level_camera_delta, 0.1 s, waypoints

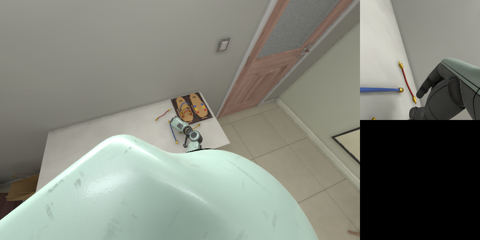R -31 837 457, -7 76 65, -84 -40 38, 11, tips 20 35 149, 21 77 150, 8 52 90, -13 48 79. Base. Head 43 60. Camera 1721, 0 87 50, 100 0 0

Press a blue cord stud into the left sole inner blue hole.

R467499505524455468499t500500500i500500500m501499499r500500500 B500500500 E498500
